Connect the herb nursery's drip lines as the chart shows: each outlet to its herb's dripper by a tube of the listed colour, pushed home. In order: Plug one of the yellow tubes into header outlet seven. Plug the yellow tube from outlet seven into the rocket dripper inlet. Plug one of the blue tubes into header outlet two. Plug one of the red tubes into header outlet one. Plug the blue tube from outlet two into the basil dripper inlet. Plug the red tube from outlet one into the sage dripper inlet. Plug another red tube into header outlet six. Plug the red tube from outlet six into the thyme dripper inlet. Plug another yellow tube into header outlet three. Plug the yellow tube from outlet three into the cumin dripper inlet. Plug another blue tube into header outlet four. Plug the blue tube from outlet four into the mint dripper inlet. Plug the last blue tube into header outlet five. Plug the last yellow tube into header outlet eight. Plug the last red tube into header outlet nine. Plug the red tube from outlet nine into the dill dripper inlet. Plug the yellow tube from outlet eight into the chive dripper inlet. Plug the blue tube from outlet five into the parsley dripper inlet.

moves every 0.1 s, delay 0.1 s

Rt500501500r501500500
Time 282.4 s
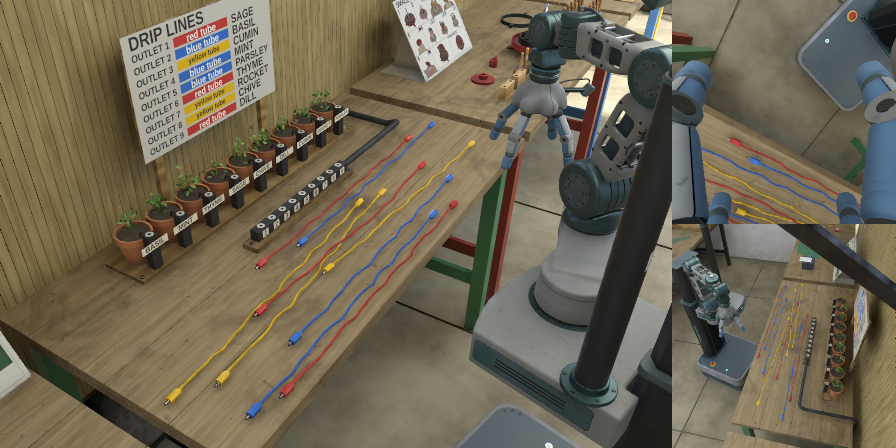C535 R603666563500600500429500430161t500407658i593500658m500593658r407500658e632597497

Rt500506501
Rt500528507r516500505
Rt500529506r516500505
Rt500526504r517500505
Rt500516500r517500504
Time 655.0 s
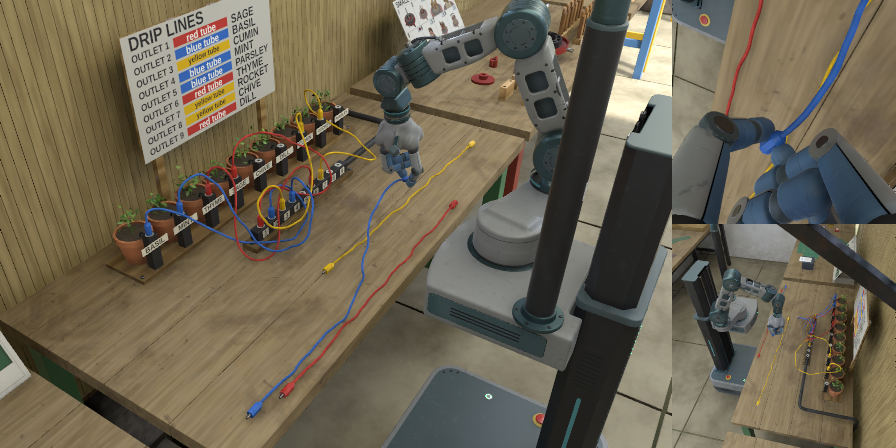C535 R535694583510599507446500584004t500475660i483500623m500498646r523500594e585596553

R475496498497517524500
R474498498497517524500
R474500498497518524500
R474500498497518524500
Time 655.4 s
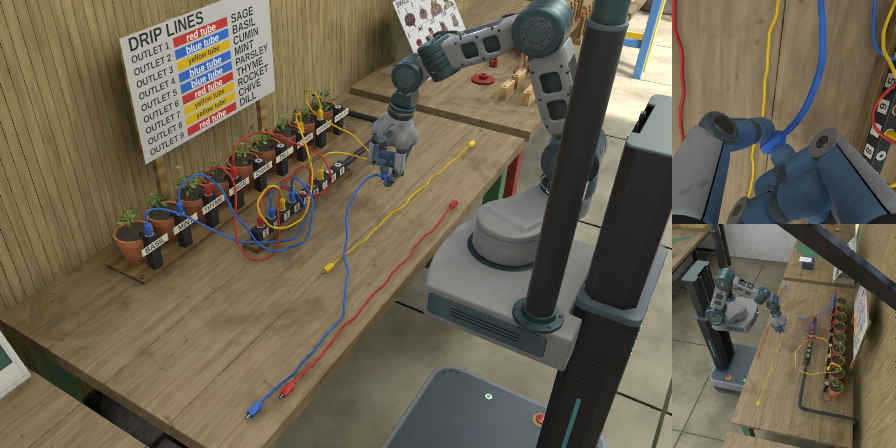C535 R524692582478597505470489595004t500475660i483500623m500498646r523500594e594594550

R474500498497517524500
R473500498497517524500
R473502500498518524500e499500499
R472504502498518524500e493501503
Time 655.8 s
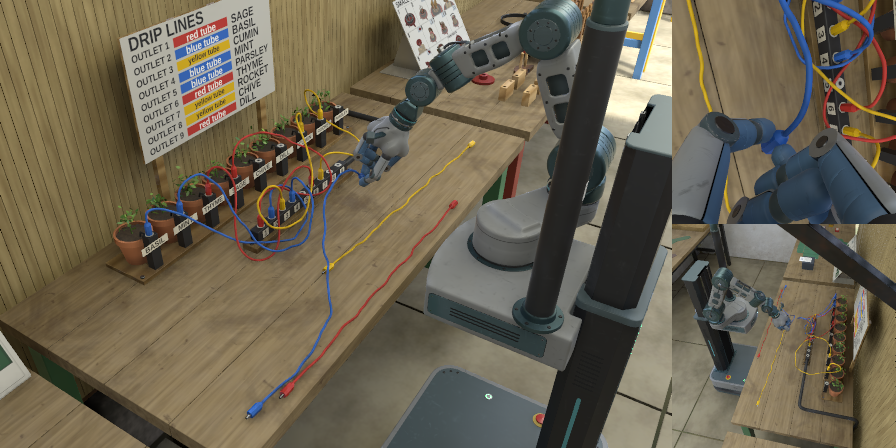C535 R512692581449585511500487599004t500476660i483500623m500499647r523500594e597594547

R471506505498517524500e485504506
R471508508498517524500e475509509
R470511512498518524500e466514510
R468513516498517522500e458519511
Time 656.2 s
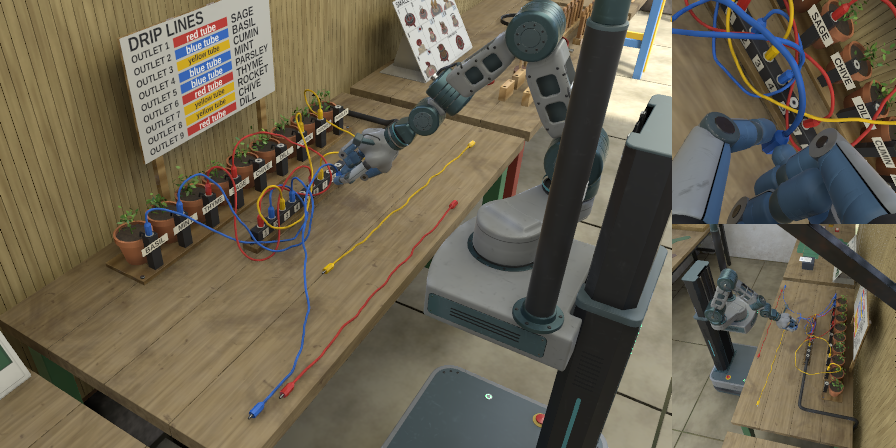C535 R499694584428565524528496596004t500476659i483500623m500499647r523500594e591596550

R466514517499515519500
R467514517500511514500
R470513514501506509500
R474511512
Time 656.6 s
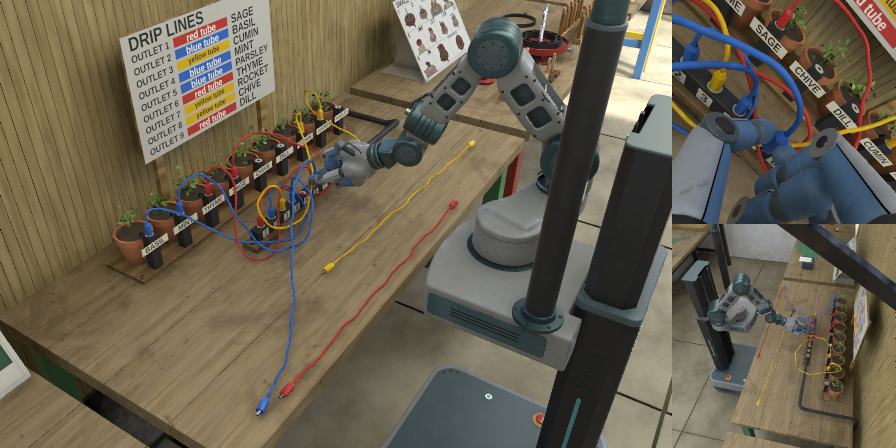C535 R485699592420548537545507589004t500477659i483500623m500499647r523500594e574605553

R479510510
R486507507500500500500
hold
hold
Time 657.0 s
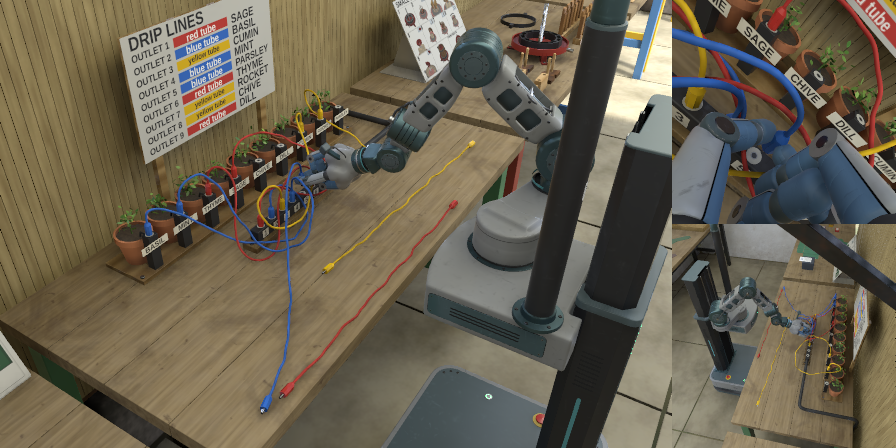C535 R477702595420546538546507588004t500477659i483500623m500499647r523500594e566611556

hold
hold
hold
hold
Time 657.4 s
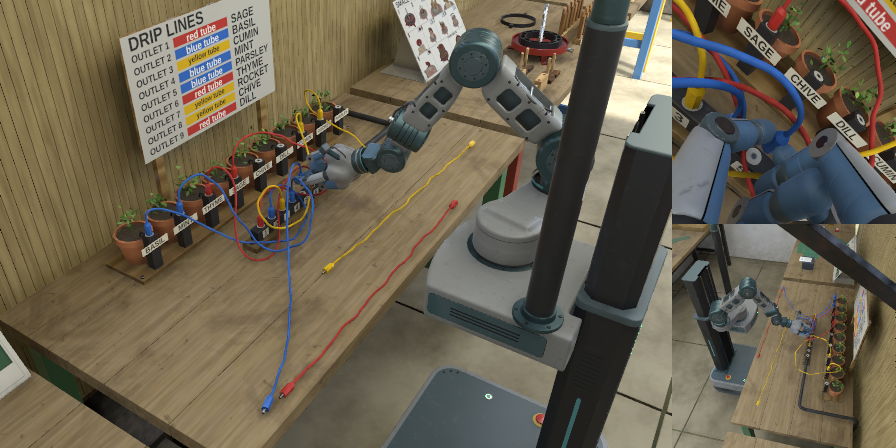C535 R477702595420546538546507588004t500477659i483500623m500500647r523500594e566612556

hold
hold
hold
hold
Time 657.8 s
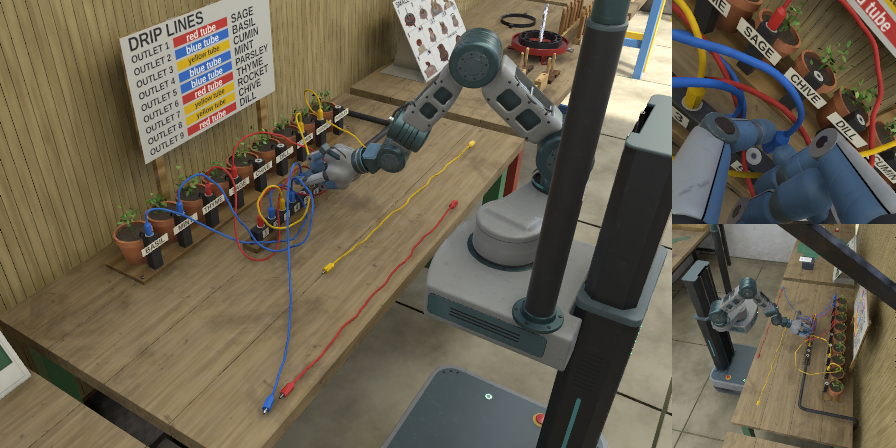C535 R477702595420546538546507588004t500477659i483500623m500500647r523500594e566612556

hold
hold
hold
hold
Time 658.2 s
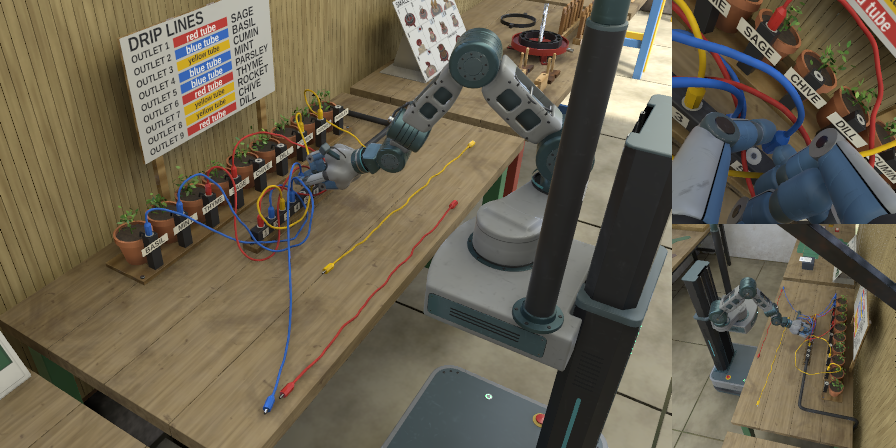C535 R477702595420546538546507588004t500477659i483500623m500500647r523500594e566612556

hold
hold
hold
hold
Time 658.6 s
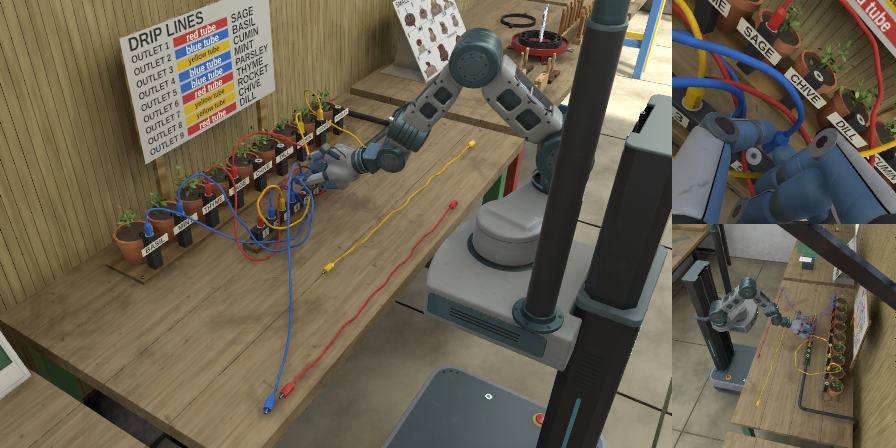C535 R477702595420546538546507588004t500477659i483500623m500500647r523500594e566612556

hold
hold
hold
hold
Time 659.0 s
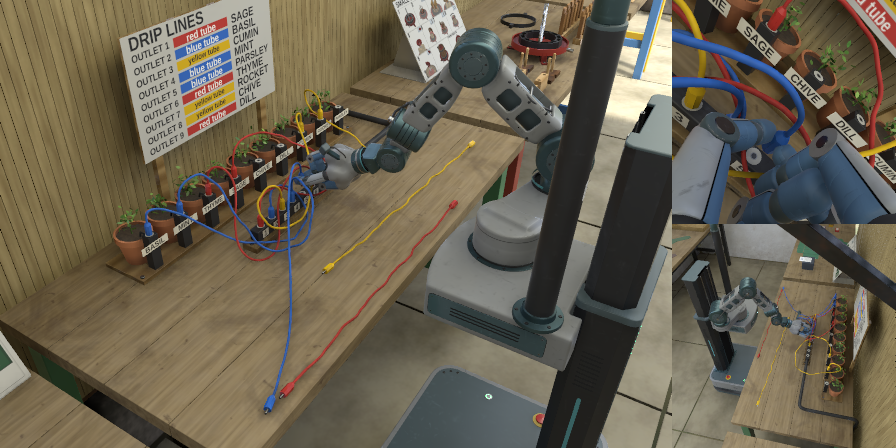C535 R477702595420546538546507588004t500477659i483500623m500500647r523500594e566612556

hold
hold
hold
R501504497
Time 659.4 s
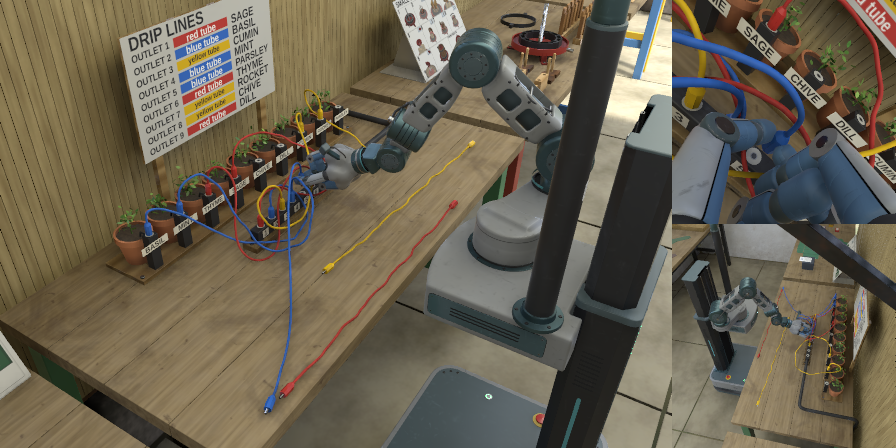C535 R477702595420546538546507588004t500477659i483500623m500500647r523500594e566612556

R503509495
R502509497
R500507500
R498506501
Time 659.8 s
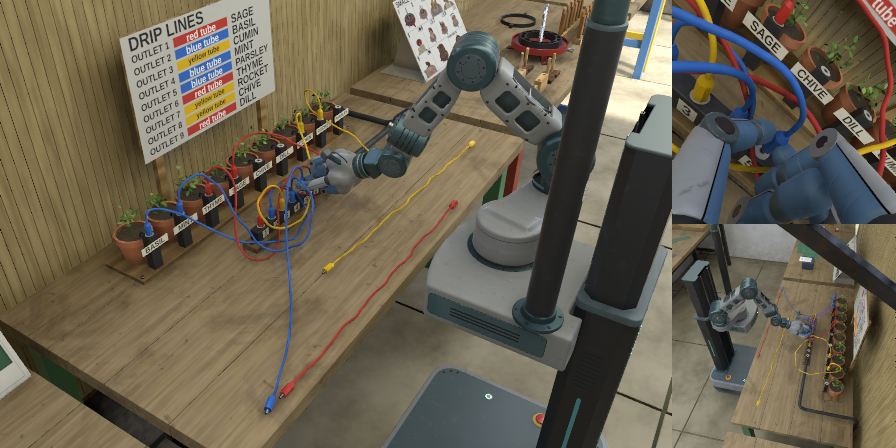C535 R478705594420546538546507588004t500477659i483500623m500500647r523500594e565613556

R498505501
R498504502
R499503502
R500503500
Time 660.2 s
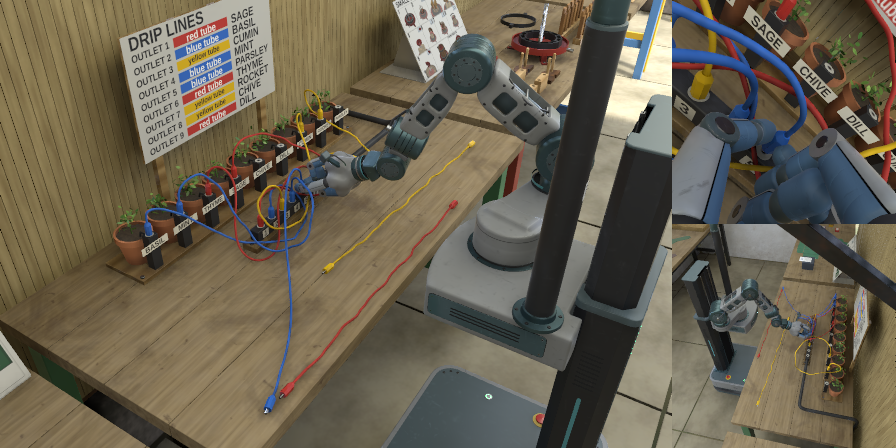C535 R477707595420546538546507588004t500477659i483500623m500500647r523500594e563615557

R500503499
R500503499
hold
R500501499500500500500
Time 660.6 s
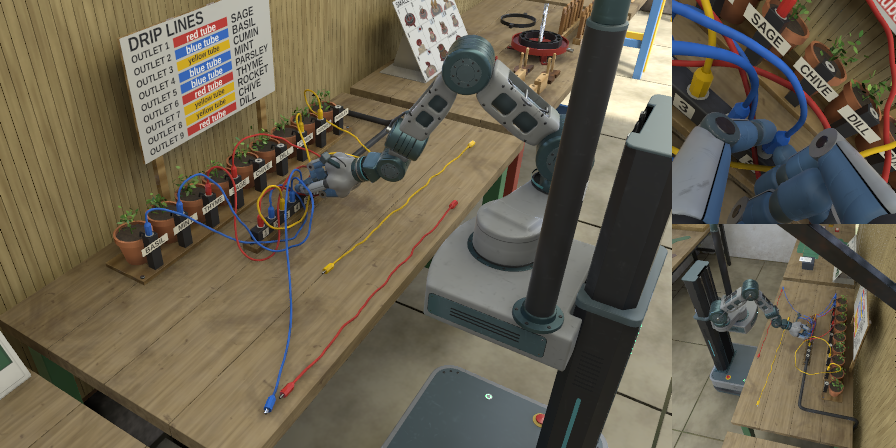C535 R477708595420546538546507588004t500477659i483500623m500500648r523500594e563615557

hold
hold
R500504499
R500507499
R500510500
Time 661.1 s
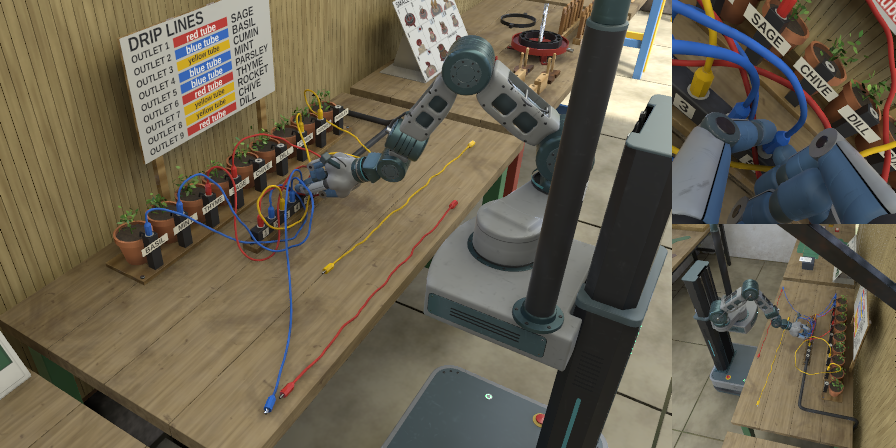C535 R477708595420545539546507588004t500477659i483500623m500500648r523500594e563616557

R500512500
hold
hold
R500502500
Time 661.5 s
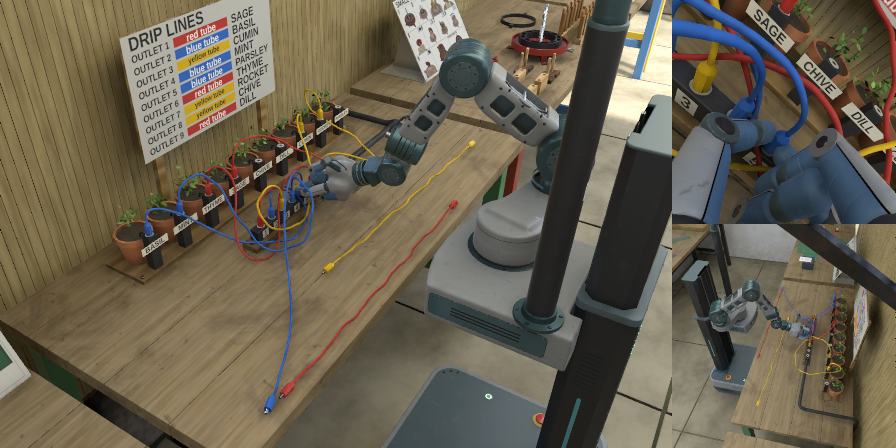C535 R477710595419544538546507588004t500477659i483500623m500500648r523500594e561617557

R500498500
R500497500
hold
hold
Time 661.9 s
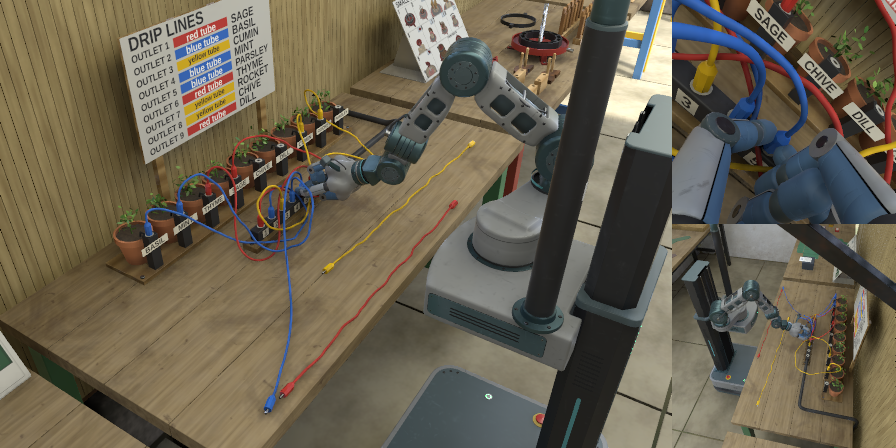C535 R477710595420546538546507588004t500477659i483500623m500500648r523500594e562617557

Rt500493498m500490493
Rm500490492
Rt500493498m500490492
Rt500493497m500490491
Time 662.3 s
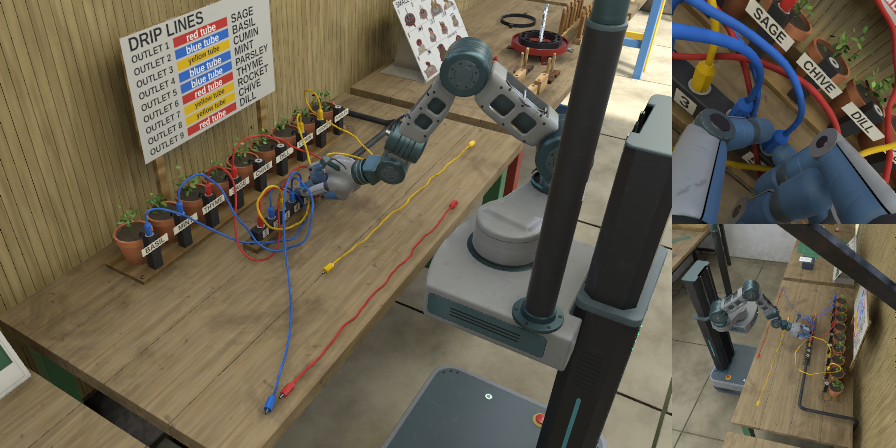C535 R478709595420546539546507588006t500473657i483500623m500498647r523500594e562616557

Rt500488500m500490492
Rt500490502
R499500497500499500500t500494503
hold
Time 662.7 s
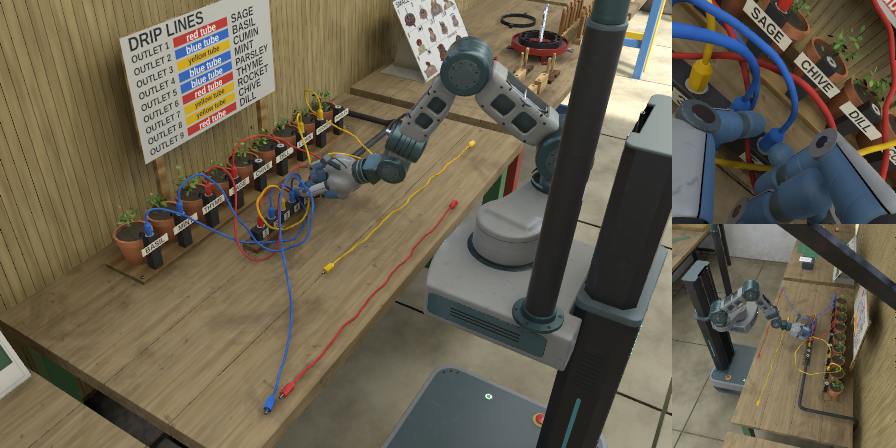C535 R478709596420545539547507588013t500463656i483500622m500495644r523500594e562616557

Rm500492494
R498501497
Rm500492495
hold
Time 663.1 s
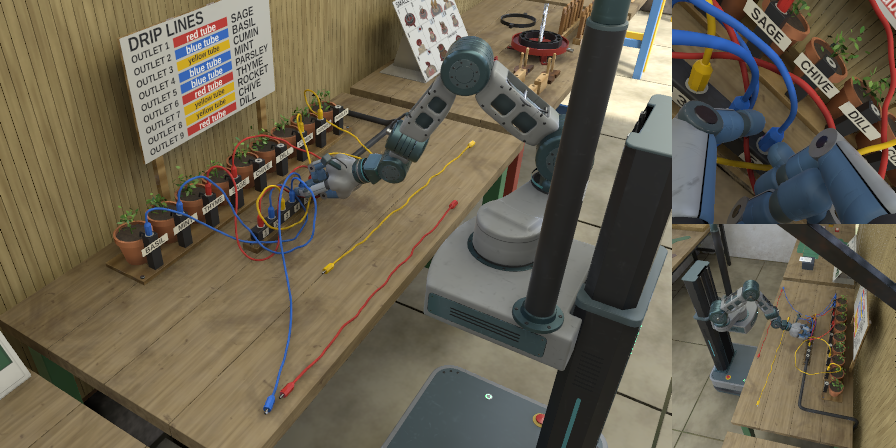C535 R478709596420545539546507588012t500463658i483500622m500494644r523500594e562616557

hold
Rm500492494
Rm500491493
Rm500491492
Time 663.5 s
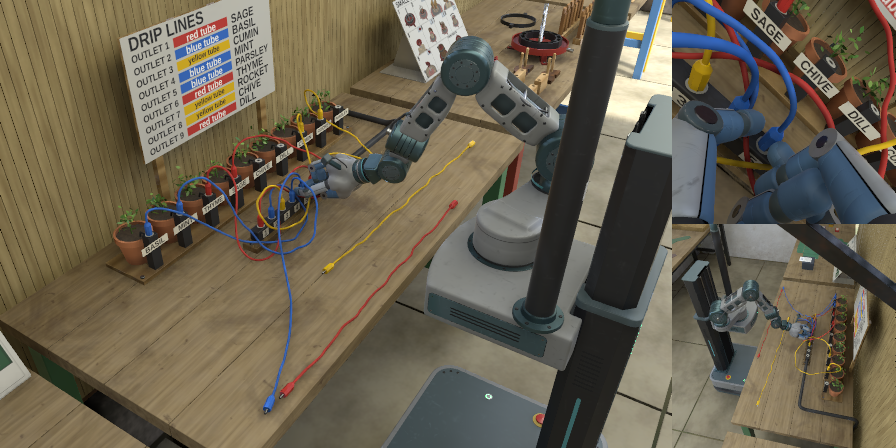C535 R478709596420545539546507588012t500463658i483500622m500494644r523500594e562616557

hold
hold
Rm500491492
hold
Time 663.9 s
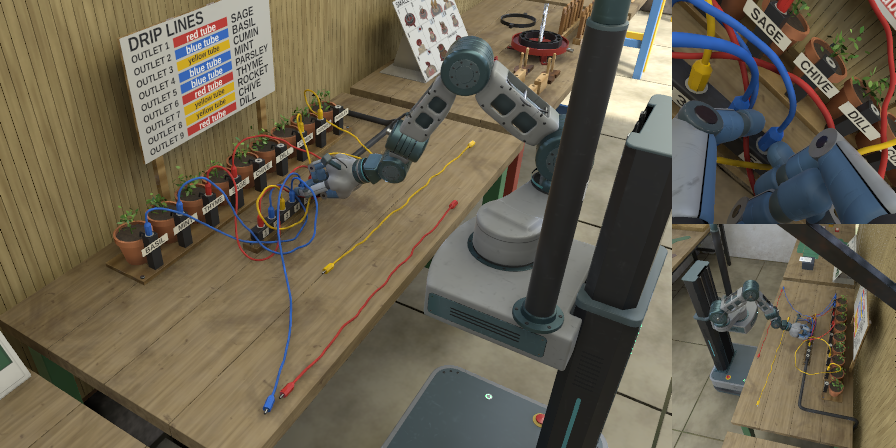C535 R478709596420545539546507588012t500463658i483500622m500494644r523500594e562616557

hold
hold
hold
hold
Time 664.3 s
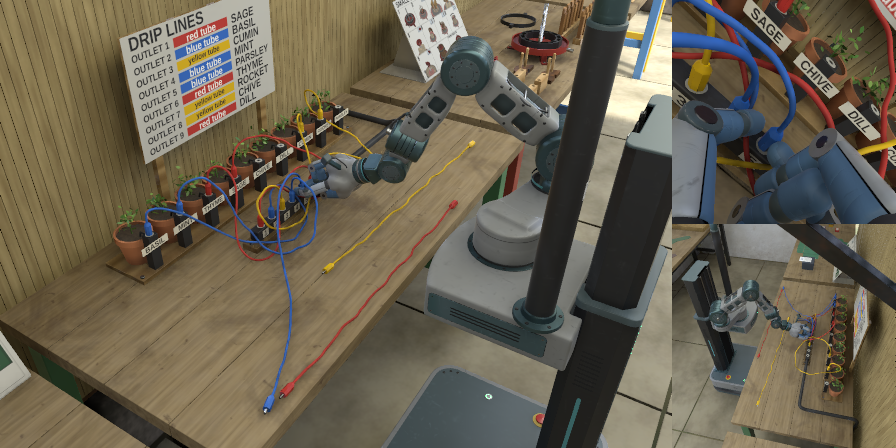C535 R478709596420545539546507588012t500463658i483500622m500494644r523500594e562616557

R505499493
R513497489
R523493486t500498501m500494495
R529488485t500501500m500498498
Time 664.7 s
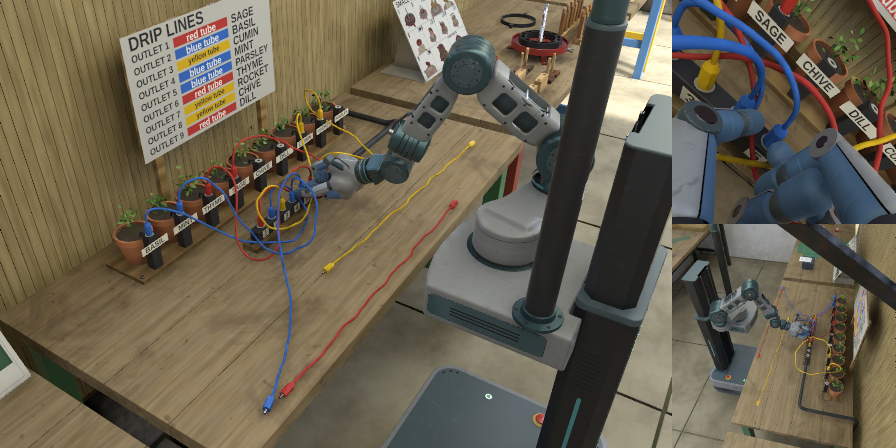C535 R480708593419545538546507589013t500462658i483500622m500493644r523500594e564615556

R533481481m500499499
R535475476
R530472472499495498500
R520475470499490496500
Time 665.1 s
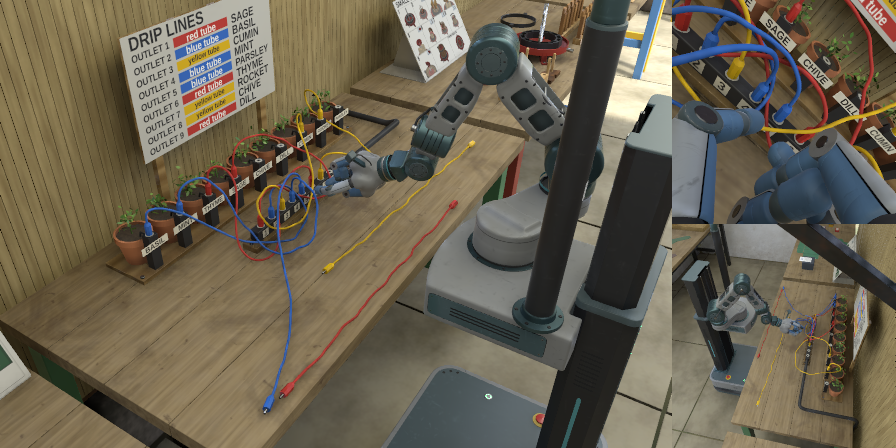C535 R494701585419545538546507589013t500462658i483500622m500495644r523500594e575606549

R500485472498483493500t500501499
R482494473496476490500e506486526
R475499474495472489500e498494529
R477497473496471490500
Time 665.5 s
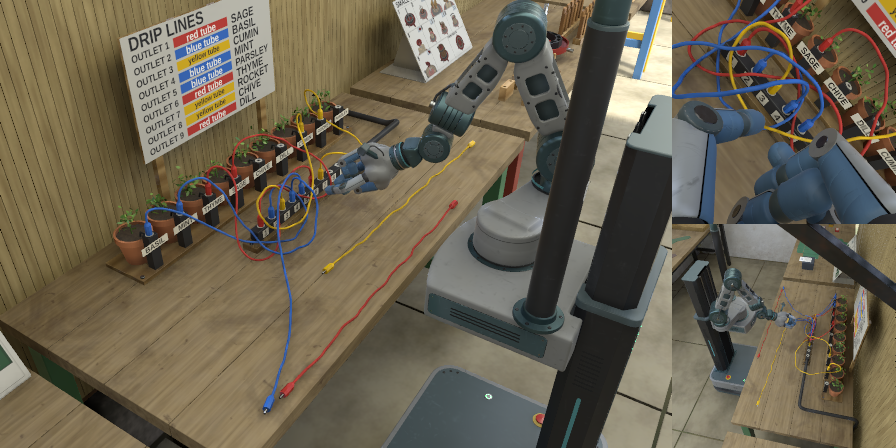C535 R496694573418554518526506596012t500463657i483500622m500495644r523500594e584596552

R483496472496471490500
R486498474496472489500
R491499476496472489500
R494499477495471490500
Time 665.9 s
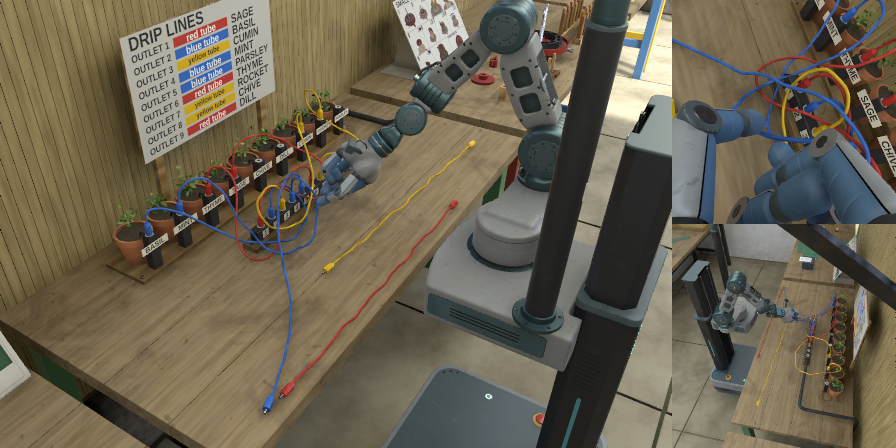C535 R488694561427566484488510599012t500464657i483500622m500495644r523500594e580596560

R498499480495471490500
R501500482496472489500
R504502484496472489500
R506505487496472489500
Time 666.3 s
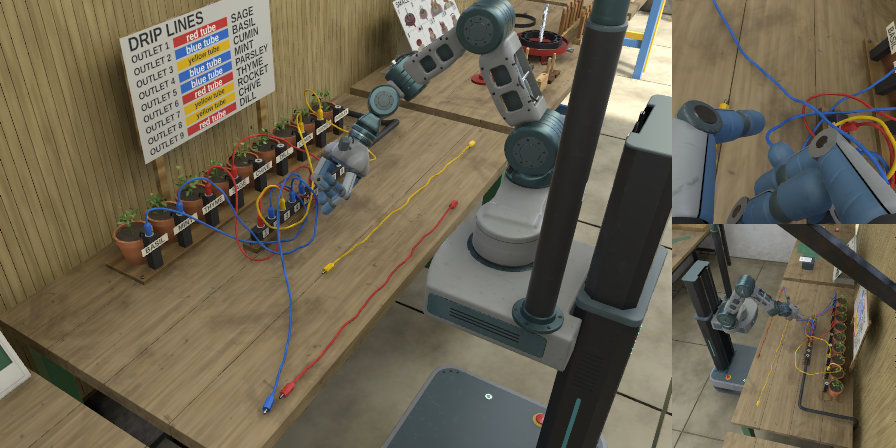C535 R488693552450574455453521586012t500464657i483500622m500495644r523500594e570599568

R508512491496472489500
R510520493496473489500
R509531496496476491500e456533520
R508538498497480493500e461535516
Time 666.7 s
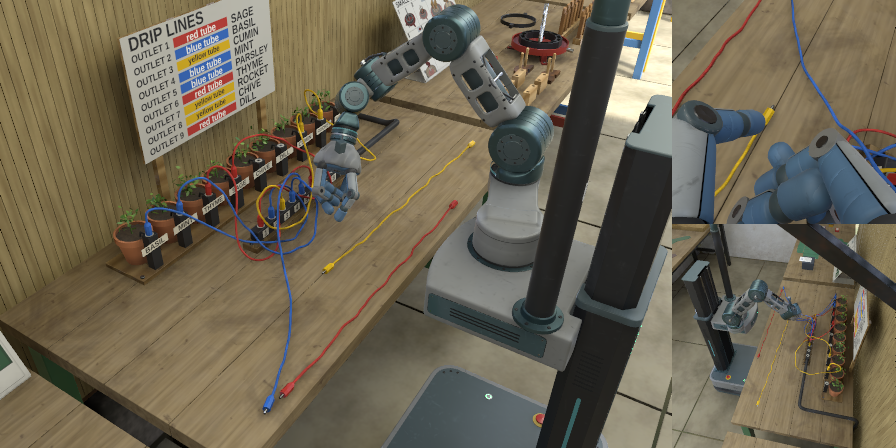C535 R492698547483576437428534560012t500464657i483500622m500495644r523500594e554607576

R505536499498488495500e473528510
R502527499
R500514500
R500505500
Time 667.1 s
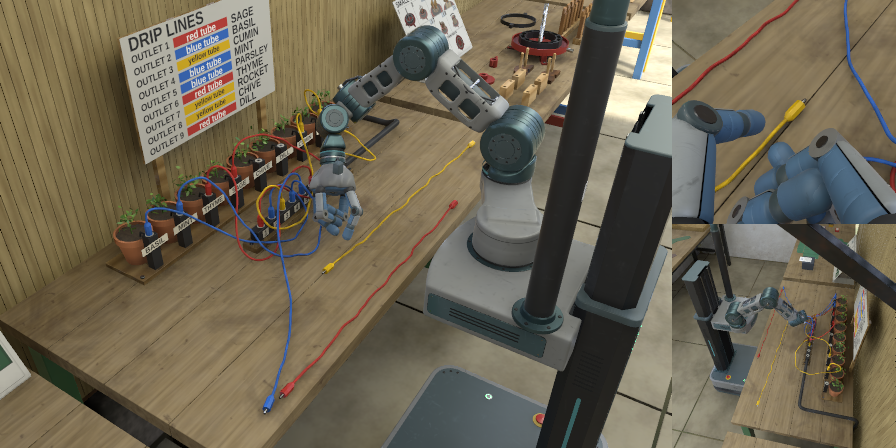C535 R495712546501574433421541544012t500464657i483500622m500495644r523500594e542619581

hold
hold
hold
Rt500495500
hold
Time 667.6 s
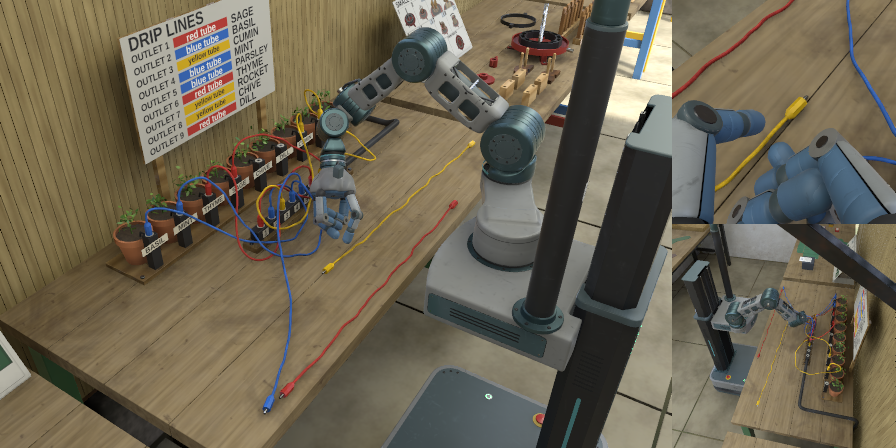C535 R495713546501575433421541545012t500464657i483500622m500495644r523500594e541619581

hold
Rt500499500
hold
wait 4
R493506489500503500500
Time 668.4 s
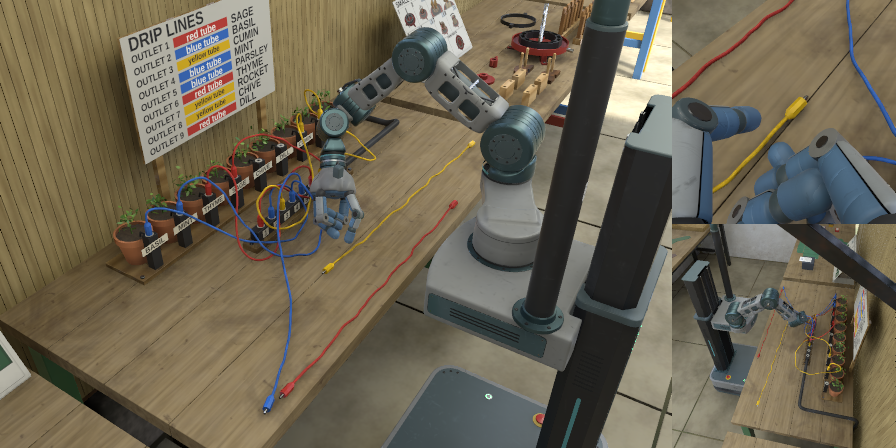C535 R495713546501575433421541545017t500459657i483500622m500495644r523500594e542619581

R486513477501506500500
R484517472501507500500
R486517476501506501500
R491518485500504501500
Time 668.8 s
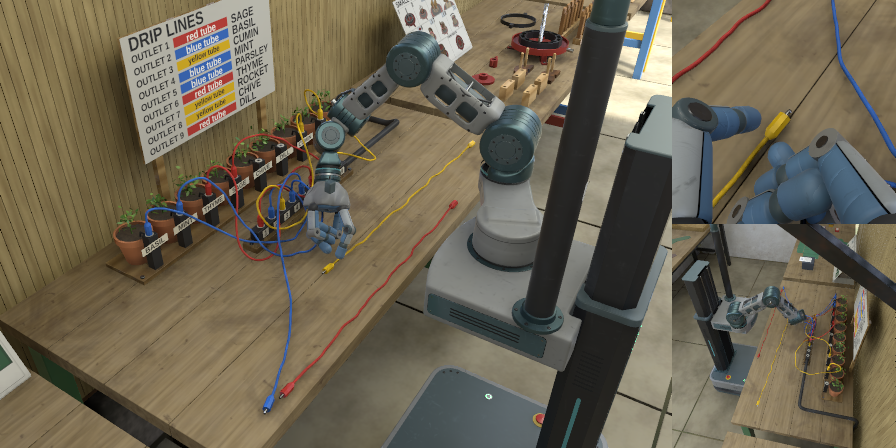C535 R490719537496575434425541551017t500459657i483500622m500495644r523500594e538620577

R496519493
R499512499
hold
hold
